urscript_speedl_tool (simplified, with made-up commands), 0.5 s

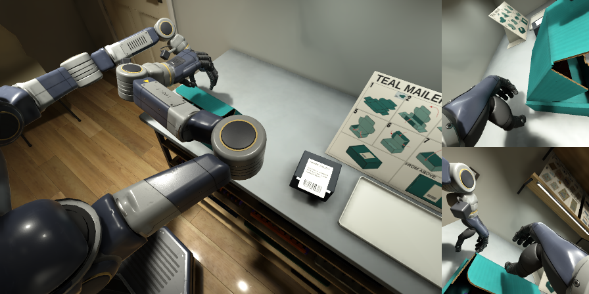R -84 425 594, 37 82 44, 55 -57 61, 50, tips 15 14 125, 21 79 125, 4 79 125, -13 80 121, -27 82 109. L -86 575 733, 5 99 -9, -98 7 17, 50, tips 15 -14 124, 21 -79 125, 4 -79 126, -13 -79 121, -28 -82 109. Base. Camera 1505, -2 80 59, 100 3 0

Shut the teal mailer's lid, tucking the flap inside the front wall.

right: speedl(in_tool([0.008, 0.001, 0.000, 0.00, -0.01, 0.00]), a=5)
right: rq_move(121)
right: set_thumb([0.000, 0.000, 0.000])
right: set_index([0.000, 0.000, 0.000])
right: set_middle([0.000, 0.000, 0.000])
right: set_ring([0.000, 0.000, 0.000])
right: set_little([0.000, 0.000, 0.000])
left: speedl(in_tool([0.000, -0.004, 0.003, -0.01, 0.00, 0.05]), a=5)
left: rq_move(122)
left: set_thumb([0.000, 0.000, 0.000])
left: set_index([0.000, 0.000, 0.000])
left: set_middle([0.000, 0.000, 0.000])
left: set_ring([0.000, 0.000, 0.000])
left: set_little([0.000, 0.000, 0.000])
set_base([0.000, 0.000, 0.000])
